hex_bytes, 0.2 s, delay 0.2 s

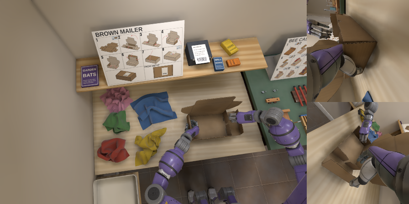R 504 1081 260, 13 94 32, -98 17 -8, 71, tips 15 3 124, 21 89 125, 4 90 125, -13 89 122. L 222 1188 244, -16 66 74, -98 -5 -17, 5, tips 17 -38 123, 20 -58 125, 4 -58 124, -13 -58 121. Base. Camera 1216, -1 95 32, 100 1 0

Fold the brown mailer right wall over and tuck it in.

80E7E282466C7E88C415A800800800800800800800800800800800800800800800800800800FFF800800800800800800800800800800800800800800800
